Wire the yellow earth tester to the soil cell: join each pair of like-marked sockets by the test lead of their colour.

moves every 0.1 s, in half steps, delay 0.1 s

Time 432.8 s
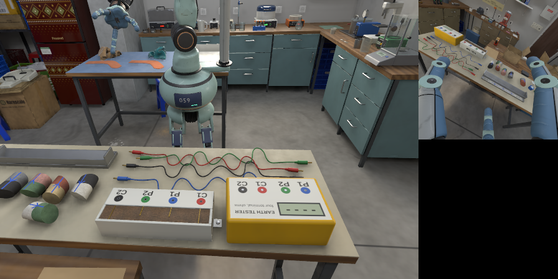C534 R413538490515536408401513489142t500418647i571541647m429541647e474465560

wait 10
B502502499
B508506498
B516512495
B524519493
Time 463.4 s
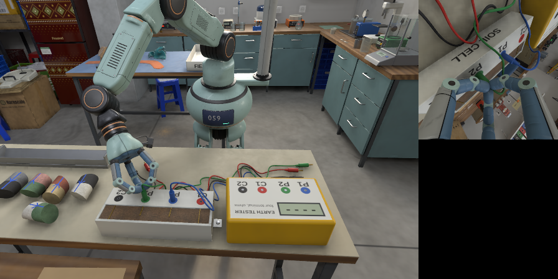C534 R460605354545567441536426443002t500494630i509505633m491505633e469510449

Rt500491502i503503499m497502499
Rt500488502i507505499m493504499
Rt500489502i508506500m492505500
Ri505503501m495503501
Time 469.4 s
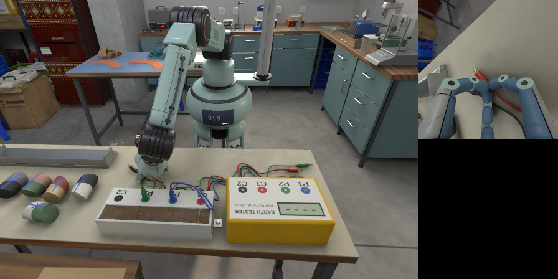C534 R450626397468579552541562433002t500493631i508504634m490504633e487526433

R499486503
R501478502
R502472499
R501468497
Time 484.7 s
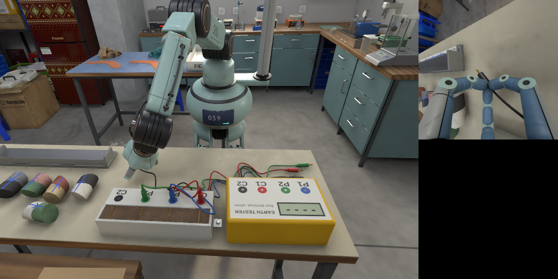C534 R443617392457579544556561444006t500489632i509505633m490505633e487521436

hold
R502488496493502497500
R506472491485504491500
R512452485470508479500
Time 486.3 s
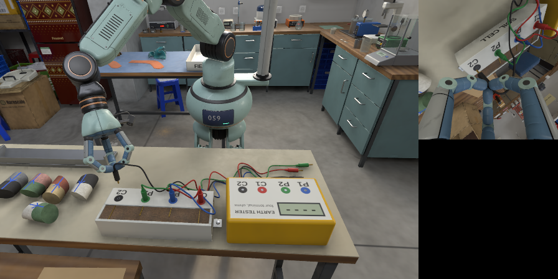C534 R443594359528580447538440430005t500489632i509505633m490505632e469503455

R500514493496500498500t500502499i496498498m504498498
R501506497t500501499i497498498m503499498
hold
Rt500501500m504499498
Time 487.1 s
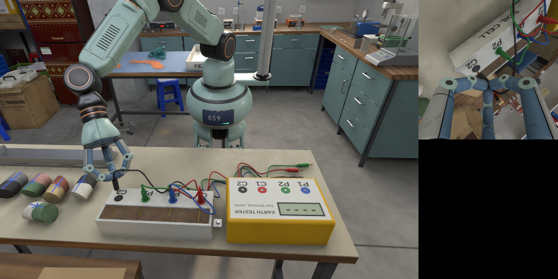C534 R443598357530577444536436432005t500490632i510504633m490505633e467506453

R499504498502500492500
R498508494505500485500
R497510492504500488500
R498506494
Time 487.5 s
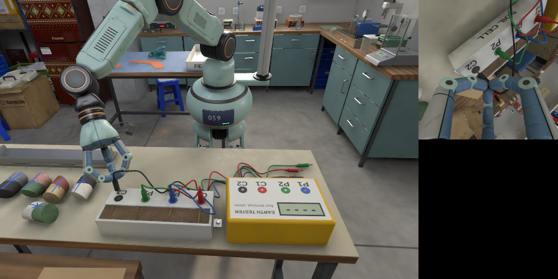C534 R443599356535576445531435430005t500490632i510504633m490505633e465510452

R501506494
R501506494
R499506496
R499508498
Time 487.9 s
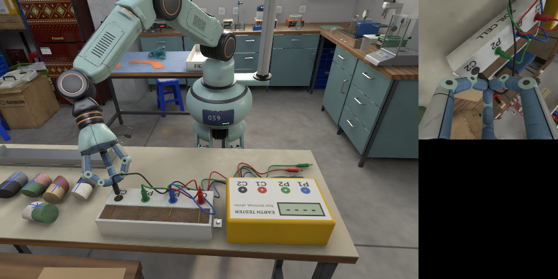C534 R443600355536576445531435430005t500490632i510504633m490505633e464511451

hold
hold
hold
R502506499
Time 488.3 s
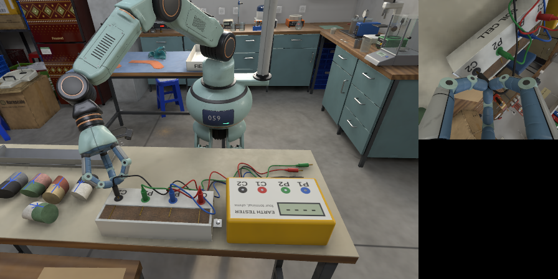C534 R442601355536576445531435430005t500490632i510504633m490505633e464512451

R502512499
R502516499t500501500
R500516500i495498497m504497497
R500516500t500502499m505497497
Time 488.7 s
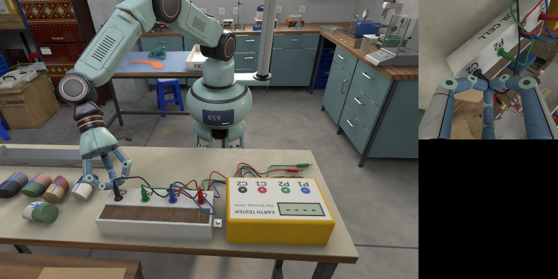C534 R443603355536576445531435430005t500490631i510505633m491506633e464512450

R500518500i494497496
R502522499m505497497
R502524499
hold
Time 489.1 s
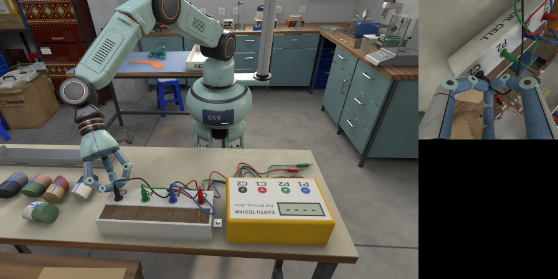C534 R442605355536575445531435431005t500491631i511506633m491506632e464514450

R504516499
hold
hold
R503510498
R503506498
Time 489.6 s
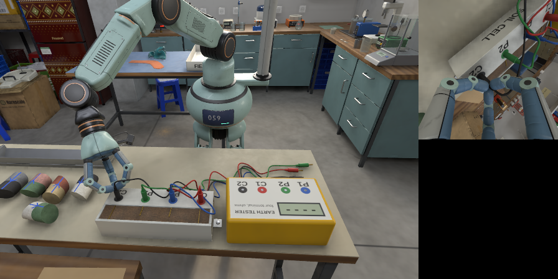C534 R442605355536575445531435431005t500492630i511506633m490506632e463514450

R503502498
R503498498
R504496499
R503496501i495499497m504498498
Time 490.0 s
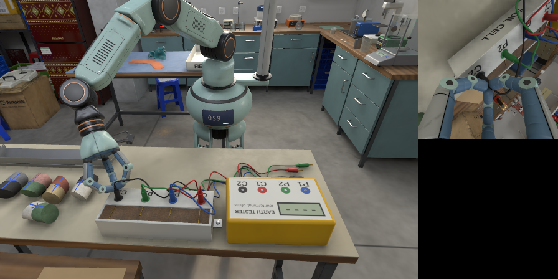C534 R442605355536576445531435430005t500490631i510505633m490505632e464514450

Rt500501500i499500499m502500499
R502498499t500499500i502501500m500501499
Rt500497500i504502500m498503499
Rt500495500i505503501m495503500
Rt500492500i506504500m493504500
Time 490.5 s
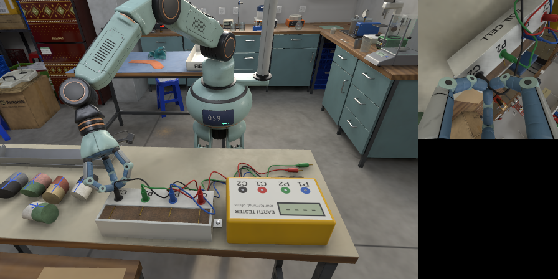C534 R443604355536576445531435430009t500488631i512506633m489506632e464513450

Rt500493501m495503501
hold
Ri501502500
Ri500501500
R498498501
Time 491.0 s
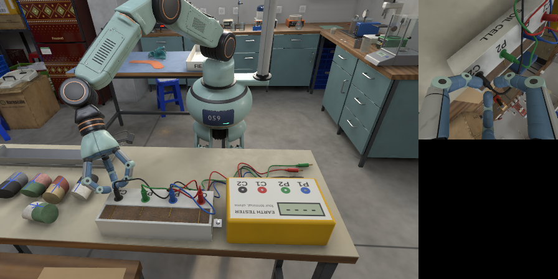C534 R443604354536576445531435430023t500481632i517509633m483509633e464513450

R493484512
R492468524
R508450545
R535442561502498499500
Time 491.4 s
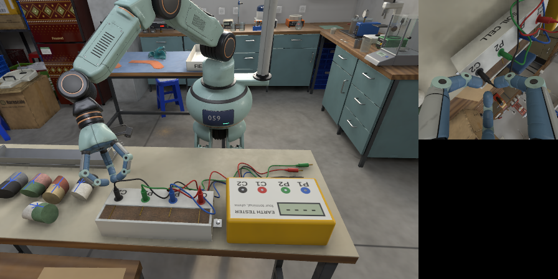C534 R442600358536576445531435430023t500480632i517509633m483509633e464510452

R572446567508498497500
R602460565511496495500
R621474555515492493500
R629484545518490491500
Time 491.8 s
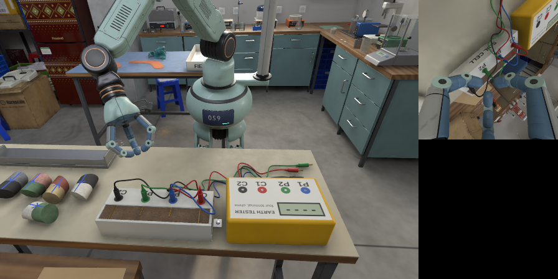C534 R458589373538577450531438428023t500480632i517510633m483509633e474493461

R633494533521490491500
R635502524521490491500i499500500m501500500
R638508518520490490500t500502499i496498498m504498498
R635512513520490490500t500503500i498499500m503499500
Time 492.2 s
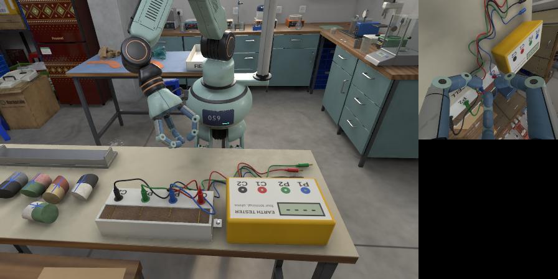C534 R488589380546581464533447422022t500481632i516509633m483509633e486485465

R633514507518490491500t500502499i498498498m502499498
R633518502518490491500t500501501i500500501m500500501
R636522500518490491500t500501500i498499499m502499499
R635526498518490491500t500499501i501501501m499501501
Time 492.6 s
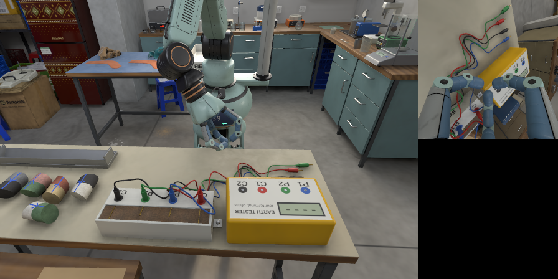C534 R517592383553582479535456417017t500483632i514508632m486508632e496485462

R631532500518492491500t500500501i500500501m500500501
R629538500518492491500
R607548500516492492500t500501500
R585560499513494491500
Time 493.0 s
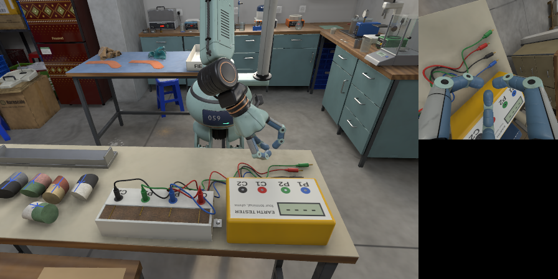C534 R546599384559581493538465415017t500483633i514508633m486508633e506490454

R554564498510496493500
R525556498
R509536499
R503518501
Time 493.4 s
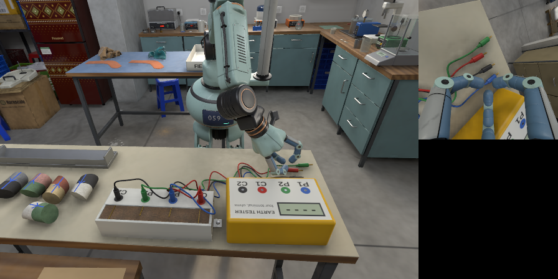C534 R556612384561579500540469413017t500484633i514508633m486508633e512500445

R502508499500500500500
hold
R500500500
hold
hold
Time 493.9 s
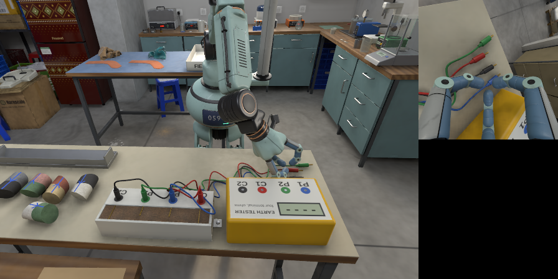C534 R557614384561579500540469413017t500484633i514508633m486508633e512502444

hold
R503504501
R507510503500498500500
R512520504
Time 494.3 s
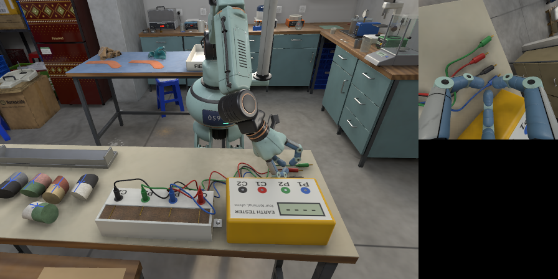C534 R557614384561579500540469413017t500484633i514508633m486508633e512502444

R515526505
R519532507
R519532507499498498500
R517530504
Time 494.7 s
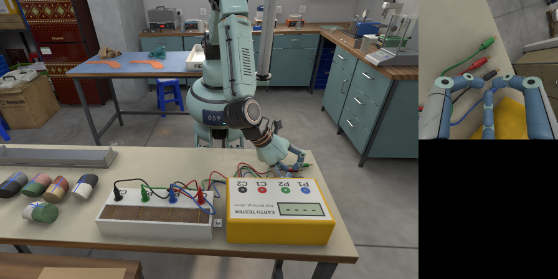C534 R561621386562579501541469414017t500484633i514508633m486508633e514506441

R513524501500500500500
R508516502
R504510499
Rm499500500
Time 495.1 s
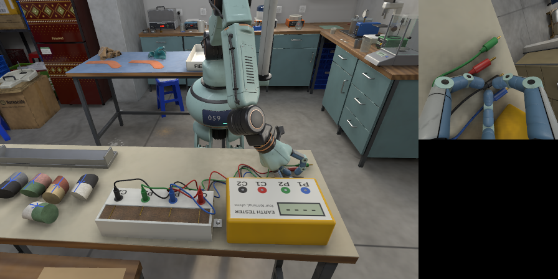C534 R563625386562579501541469414016t500484633i514508633m487508633e515509440

Rm499500500
Rt500505500i495497500m504497500
hold
R501504502t500505500i495497499
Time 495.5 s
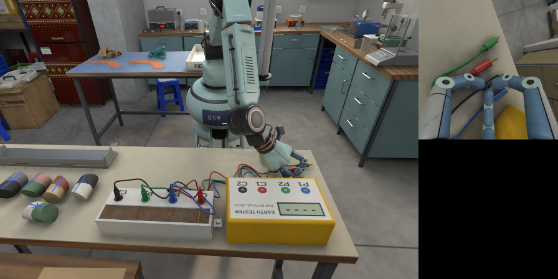C534 R563625386561579501541469414012t500486633i512507633m488508632e516509440

R501504502t500505500i495497499m504497500
Rt500499500i498499500m499499500
Rt500502498i497498498m503497498
Rt500504497i495497497m505496497
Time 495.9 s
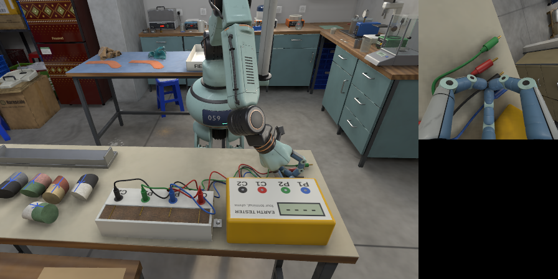C534 R563625386562579501541469414006t500488633i509505633m490507633e516509440

Rm505496497
hold
R502506499
hold
